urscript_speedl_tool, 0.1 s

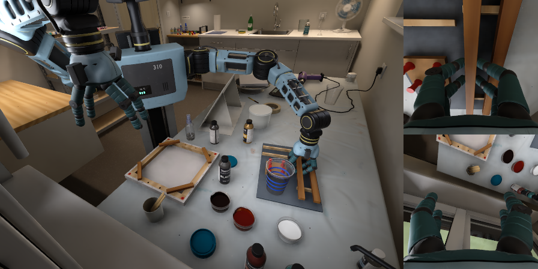R -204 195 360, 0 100 0, 99 0 -17, 112, tips 19 -66 131, 19 66 131, -19 66 131, -19 -66 131. L 357 570 553, 0 100 0, 95 0 -32, 12, tips 19 14 129, 19 -14 131, -19 -15 130, -19 14 130. Base. Camera 602, -3 57 82, 100 6 0

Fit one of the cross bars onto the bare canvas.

speedl(in_tool([0.000, 0.000, 0.000, 0.00, 0.00, 0.00]), a=5) # right
rq_move(0) # right
set_thumb([0.000, 0.000, 0.000]) # right
set_index([0.000, 0.000, 0.000]) # right
set_middle([0.000, 0.000, 0.000]) # right
set_ring([0.000, 0.000, 0.000]) # right
speedl(in_tool([-0.004, -0.003, -0.169, 0.00, 0.00, 0.00]), a=5) # left
rq_move(254) # left
set_thumb([0.000, 0.000, 0.000]) # left
set_index([0.000, 0.003, -0.011]) # left
set_middle([0.000, 0.000, 0.000]) # left
set_ring([0.000, 0.000, 0.000]) # left
set_base([0.000, 0.000, 0.00])
